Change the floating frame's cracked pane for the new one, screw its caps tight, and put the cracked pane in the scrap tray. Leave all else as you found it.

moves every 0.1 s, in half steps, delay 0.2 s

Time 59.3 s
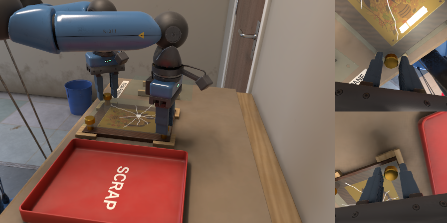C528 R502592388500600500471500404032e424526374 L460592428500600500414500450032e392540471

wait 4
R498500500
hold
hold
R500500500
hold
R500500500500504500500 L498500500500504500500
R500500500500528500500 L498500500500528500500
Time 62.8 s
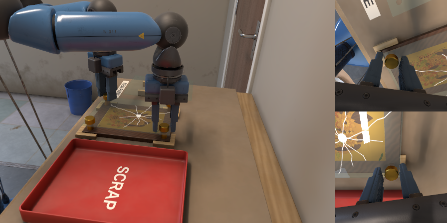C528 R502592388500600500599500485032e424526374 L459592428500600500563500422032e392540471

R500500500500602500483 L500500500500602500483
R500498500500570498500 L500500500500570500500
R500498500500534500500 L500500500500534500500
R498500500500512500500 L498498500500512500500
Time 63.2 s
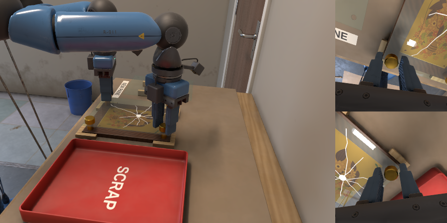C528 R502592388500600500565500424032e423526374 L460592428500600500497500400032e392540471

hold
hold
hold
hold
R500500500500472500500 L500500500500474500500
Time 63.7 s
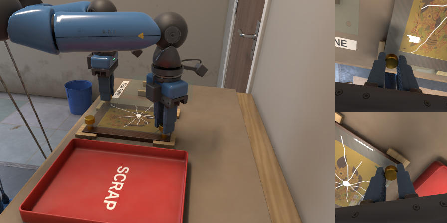C528 R502592388500600500561500421024e423527374 L460592428500600500491500400023e392540471

R500500500500442500500 L500500500500442500500
R500500500500418500500 L500500500500418500500
R500500500500402500500 L500498500500402500500
R498500500500394500500 L498498500500394500500
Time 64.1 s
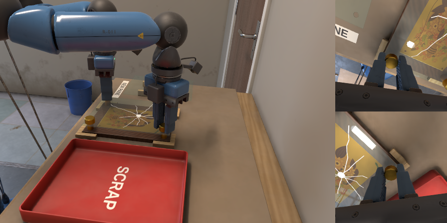C528 R502592388500600500587500451024e423526374 L460592428500600500530500405023e393540471

R498500500500392500500 L498498502500392500500
R498500500500392500500 L498498502500392500500
R498500500500392500500 L498500502500392500500
R498500500500392500500 L498498502500392500500
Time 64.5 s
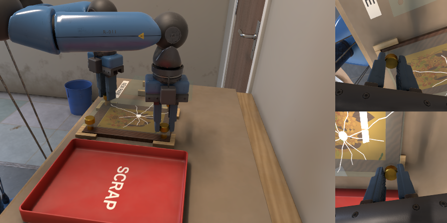C528 R502592388500600501595500530024e423526374 L460592428500600500590500457023e392540471

R498500500500392500500 L498498502500390500500
R500500500500392500500 L498498500500390500500
R500500500500392500500 L498498500500392500500
R500500500500392498500 L498498500500392500500
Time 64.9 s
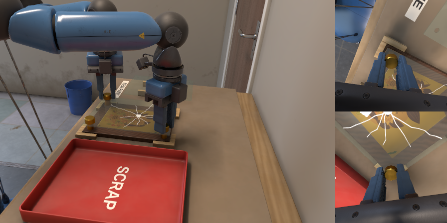C528 R502592388499600500542500591024e424526374 L460592428500600500592500539023e392540471

R500500500500392498500 L498500500500392500500
R500500500500392500500 L498498500500392500500
R500500500500392500500 L498498500500392500500
R500500500500390500500 L498498500500392500500
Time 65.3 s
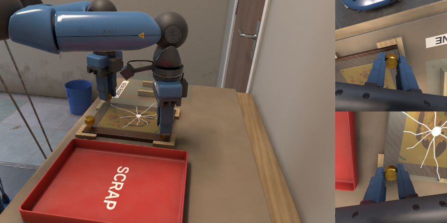C528 R502592388500600500461500592024e424526375 L460592428500600500533500594023e392540471

R500500500500392500500 L498498500500392500500
R500500500500392500500 L498498500500392502500
R500500500500392500500 L498500500500392500500
R500500500500392500500 L498500500500392500500
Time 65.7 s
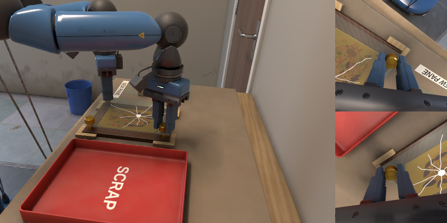C528 R502592388500600500405500533024e424526375 L460592428500600500453500588023e392540471

R500500500500392500500 L498498500500392500500
R500500500500392500500 L498498500500392500500
R500500500500392500500 L498498500500392500500
R500500500500390500500 L498498500500390500500
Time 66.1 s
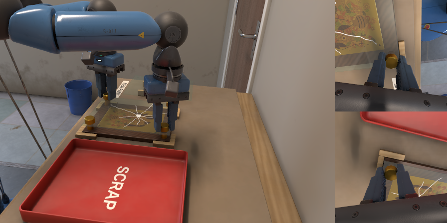C528 R502592388500600500412500452024e423526375 L460592428500600500403500524023e392540471

R500500500500398500510 L498500500500398500510
R500500500500430500508 L500500500500430500508
R500500500500466500500 L500500500500466500500
R500500500500488500500 L500500500500488500500
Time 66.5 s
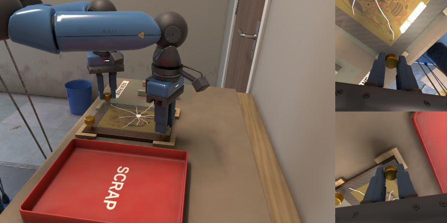C528 R502592388500600500465500406024e423526375 L460592428500600500411500455026e392540471

hold
L500498500
R498500500500500500500
hold
hold
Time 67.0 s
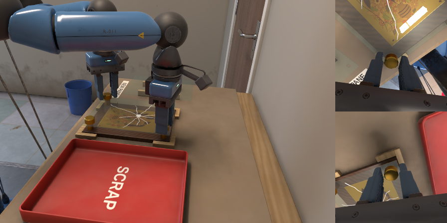C528 R502592388500600500470500405032e423526375 L460592428500600500413500450031e392540471

hold
R500498500500528500500 L500500500500526500500
R500498500500558500500 L500500500500556500500
R500500500500582500500 L500500500500582500500
R500500500500598500500 L498500500500600500500
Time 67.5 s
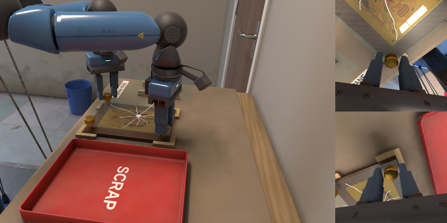C528 R502592388500600500456500410032e423526375 L460592428500600500407500463031e392540471

R500500500500606500500 L498500500500608500500
R500498500500608500500 L500498500498608500500
R500498500500608500500 L500498500500608500500
R500500500500608500500 L500500500500608500500
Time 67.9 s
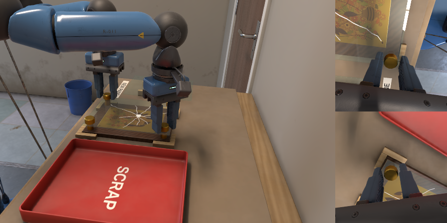C528 R502592388500600500406500465032e423526375 L459592428500600500407500538031e392540471

R500500500500608500500 L500500500500608500500
R500500500500608500500 L500500500500608500500
R500498500500608500500 L500500500500608500500
R500498500500608500500 L500500500500608500500
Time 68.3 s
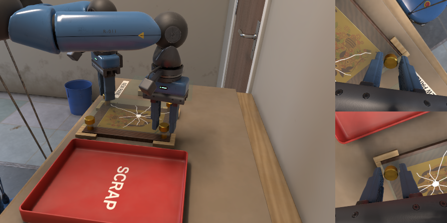C528 R502592388500600500411500546032e423526375 L460592428500600500466500594031e392540471

R500500500500608500500 L500498500500608500500
R500500500500608500500 L500498500500608500500
R500500500500608500500 L500500500500608500500
R498500500500608500500 L498500500502608500500
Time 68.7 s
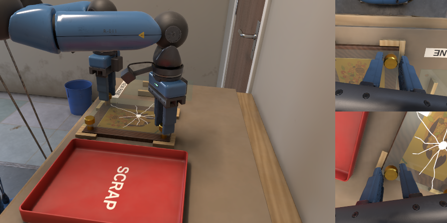C528 R502592388500600500474500597032e424526375 L460592428500600500546500589031e392540471

R498500500500608500500 L498500500502608500500
R500498500500608500500 L500500500500608500500
R500498500500608500500 L500500500500608500500
R500500500500608500500 L500498500500608500500
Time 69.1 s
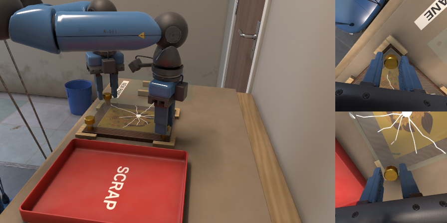C528 R502592388500600500554500584032e424526375 L459592428500600500597500525031e392540471

R500500500500608500500 L500498500500608500500
R500498500500608498500 L500500500500608500500
R500498500500608498500 L500500500500608500500
R500500500500608500500 L500500500500608500500
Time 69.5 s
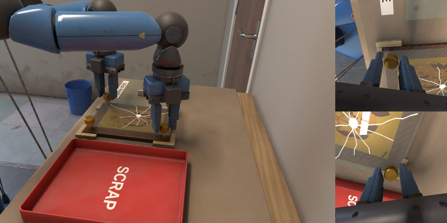C528 R502592388500600500599500516032e424526375 L460592428500600500583500445031e392540471

R500500500500608500500 L500500500500608500500
R500500500500602500483 L500500500500600500484
R500500500500570500500 L500498500500570500500
R500500500500534500500 L498498500500534500500
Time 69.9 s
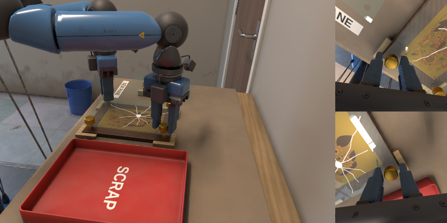C528 R502592388500600500579500438032e424526375 L460592428500600500516500401031e392540471

R498498500500512500500 L498500500500512500500
L498500500
hold
R500498500
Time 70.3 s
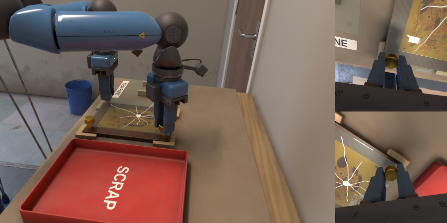C528 R502592388500600500561500421024e424526375 L460592428500600500491500400023e392540471

L498500500500500500490
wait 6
R500496500500474500500 L498500500500472500500
R500496500500442500500 L498500500500442500500
R500498500500418500500 L498500500500418500500
R500496500500402500500 L498500500500402500500
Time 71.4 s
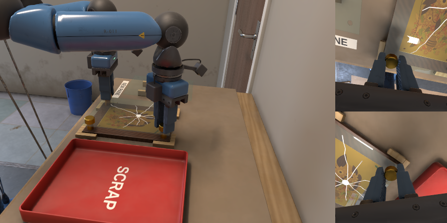C528 R502592388500600500572500431024e424526375 L460592428500600500506500400023e392540471

R500496498502394500500 L498500500500394500500
R500498498502392500500 L498500500500392500500
R500496498500392500500 L498500500500392500500
R502496500500392500500 L498500500500392500500
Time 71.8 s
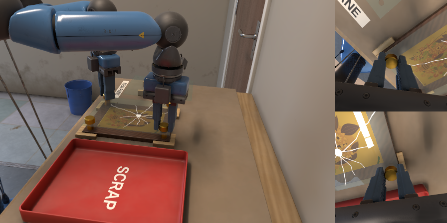C528 R502592388500600500600500499024e423526374 L460591428500600500573500432023e392540471

R502498500500392500500 L498500500500392500500
R502496498500392498500 L498500500500392500500
R502496498500392498500 L498500500500392500500
R502498498500392498500 L498500500500392500500
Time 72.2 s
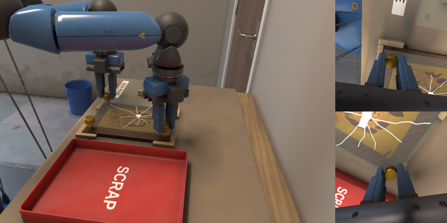C528 R502592388499600500568500574024e424526374 L460591428500600500600500508023e392540471

R502498500500390498500 L498500500500390500500
R502496500500392498500 L498500500500390500500
R502496500500392500500 L498500500500392500500
R502496500500392500500 L498500500500392500500
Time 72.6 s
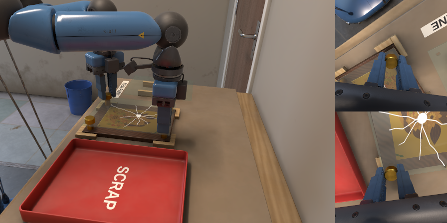C528 R502592388500600500491500600024e423526374 L460591428500600500561500580023e392540471

R502496500500392498500 L498500500500392500500
R500496500500392498500 L498500500500392500500
R500496498500392500500 L498500500500392500500
R500498498500392500500 L498500500500392500500
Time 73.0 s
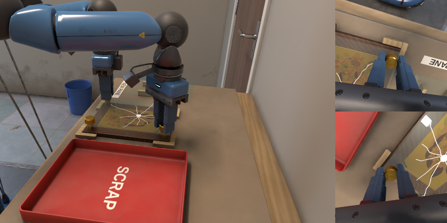C528 R502592388500600500420500560024e423526375 L460591428500600500482500598023e392540471

R500498500500392500500 L498500500500392500500
R500496500500392500500 L498500500500392500500
R500498500500392500500 L498500500500392500500
R500500500500392500500 L498500500500392500500
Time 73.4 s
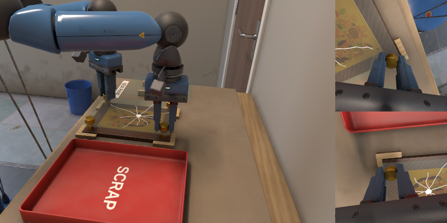C528 R502592388500600500402500481024e424526375 L460591428500600500415500553023e392540471

R498498500500394500500 L500500500500394500500
R498498500500400500500 L500500500500400500500
R498498500500424500500 L500496500500424500500
R500494500500452500500 L500494500500452500500
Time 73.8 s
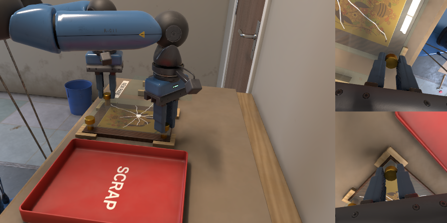C528 R502591388500600500447500415024e424526375 L459591428500600500403500474023e392540471

R500492500500474500500 L500492500500474500500
R500490500500486500500 L500490500500488500500
L500494500500494500500
hold
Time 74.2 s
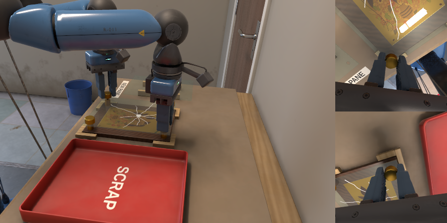C528 R502590388500600500477500403024e423526375 L459590428500600500417500444023e392540471

L500498500
hold
hold
hold
R513494493500506500500 L496494513500522500500
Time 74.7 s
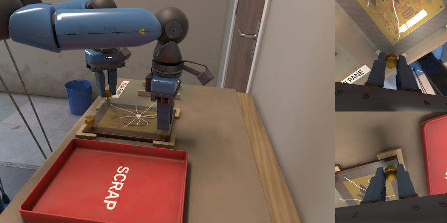C528 R502590388500600500479500402024e423526375 L460590428500600500418500442023e393540471

R527490484502510500500 L496488529500548500500
R542492477502516500500 L496492542500562500500
R552500475500520500500 L495500546500570500500
R545518479498516500500 L495512544500568500500
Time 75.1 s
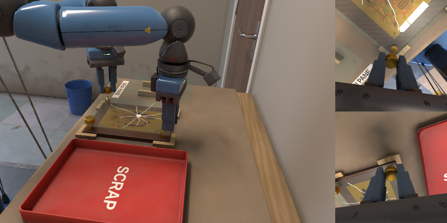C528 R508589385500600501471501404024e429523374 L459588434500600500405500470023e390540473

R530536486500510498500 L497524535500558500500
R513544493500506498500 L498540521500534500500
R502542498 L497550507500512500500
R500530500 L498540500
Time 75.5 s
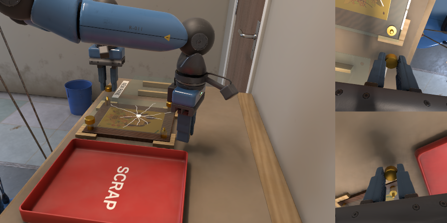C528 R515596382500600500463500407024e438515373 L458594442500600500401500511023e386540475

R500518500500500500511 L500522498500500498512
R500508500 L500510498
hold
hold
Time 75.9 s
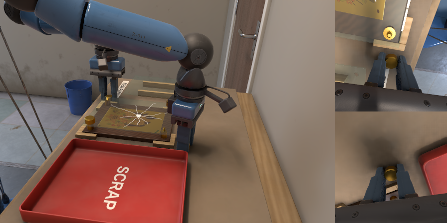C528 R515600382500600500463500407024e441513373 L458600442500600500401500512023e385540475

L500500500
hold
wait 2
R500474500 L500476500
R498446500500504500500 L500454500500502500500
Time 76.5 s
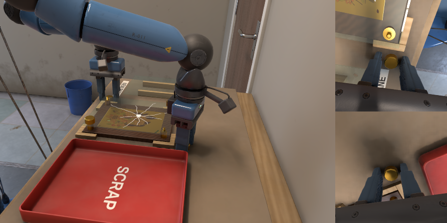C528 R515601382500600500463500407035e441513373 L458600442500600499401500512035e385540475

R488434502500526500500 L506440499502518500500
R476440505500552500500 L513438495502538500500
R467464507500578500500 L524458489500564500500
R459488508500598500500 L532486487500586502500
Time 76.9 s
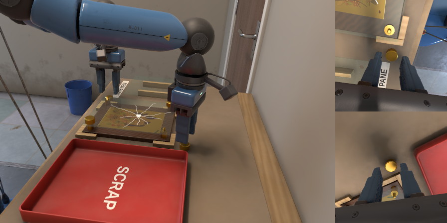C528 R513589382500600500450500413035e433519373 L459590441501600500402501522035e387540474

R457498509500606502500 L536498487500594502500
R457500509500606502500 L534498487500596500500
R457500509500606500500 L534500487500596500500
R455500509500606500500 L534500487500594500500
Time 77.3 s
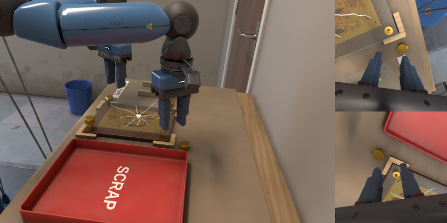C528 R504586384500600500404500470035e424526373 L466586438500600500436500577035e395540471

R455500509500606500500 L534498485500596500500
R457500509500608500500 L534498485500596500500
R457500509500608502500 L534500487500596498500
R457502509502606502500 L536500487500596498500
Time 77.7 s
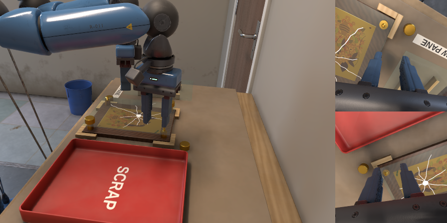C528 R495586386501600499413501550035e414531373 L474586435499600500504500600035e403538467

R457502509500606500500 L536498487500596500500
R457500509500606500500 L534498487500594500500
R457498511500606500500 L534500487500594500500
R457500509500608502500 L534500485500596500500
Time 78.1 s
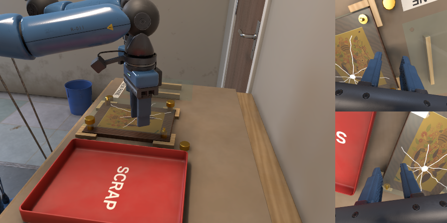C528 R485586388500600499477501597035e406535372 L482586432500600500570500571035e410537464

R457500509500608500500 L534498485500596498500
R457500509500606500500 L534498487500596498500
R457500509502606500500 L534500487500596500500
R457500509502606500500 L536500487500596500500
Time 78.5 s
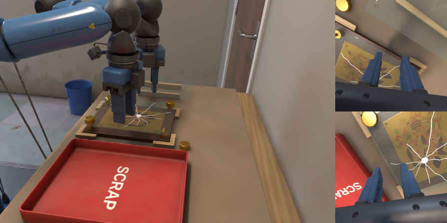C528 R475586390500600499556500583035e397537371 L490586429500600500600500505035e418534461

R457500509500608500500 L536498487500594500500
R457500509500608502500 L534498487500594498500
R457500509500606502500 L534500487500596498500
R459500508500604500500 L534500487500596500500
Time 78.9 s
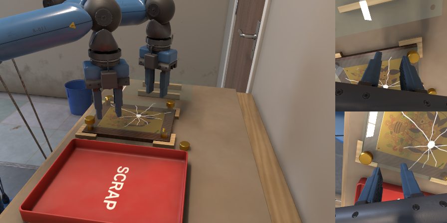C528 R466586392500600500599500515035e389539370 L498586426500600500578500437035e425531457

R461500508500596500500 L532498487500586500500
R467500507500582500500 L526498489500574498500
R480500504500548500500 L515498493500544498500
R494500501500516500500 L504498499500514500500
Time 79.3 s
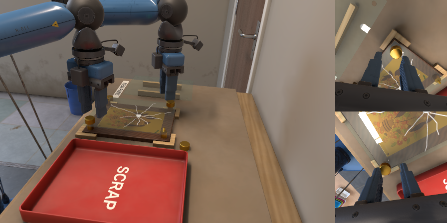C528 R457586394500600500582500443035e381540368 L505586423500600500520500402035e432527455

hold
L500500500
hold
R500500500
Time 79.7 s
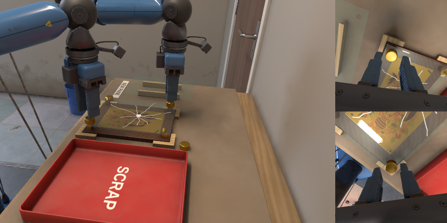C528 R455586394500600500573500432035e381540368 L506586423500600500507500400035e433526454

hold
R500502500
hold
hold
hold
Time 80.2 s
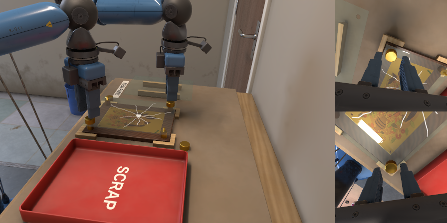C528 R455587394500600500573500432035e381540368 L506586423500600500507500400035e433526454

R500512500 L500512498
R500524500 L498526498
R500526500 L498528500
R500522500500500500480 L500524500500500500480
R498514500 L500514500
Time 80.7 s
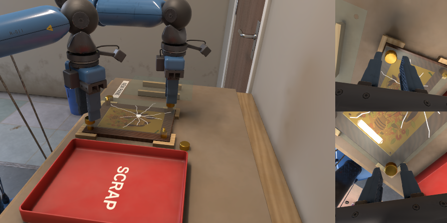C528 R455590394500600500573500432035e380540368 L506590422500600500507500400035e433526454

L500504500
R500500500
hold
hold
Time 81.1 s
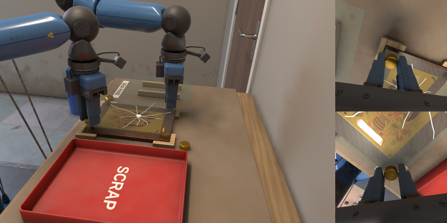C528 R455593394500600500573500432024e380540368 L506593422500600500507500400024e433526454

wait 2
R500500500500490500500 L500500500500490500500
R500500500500480500500 L500500500500478500500
R500500498500464500500 L500500500500464500500
R500500498500446500500 L500500500500448500500
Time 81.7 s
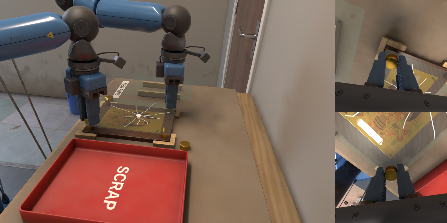C528 R455593394500600500576500435024e380540368 L506593422500600500512500401024e433526454

R500500500500422500500 L500500500500424500500
R500500500500402500500 L500500500500402500500
R500500500500394500500 L500498500500394500500
R500500500500394500500 L500498500500394500500
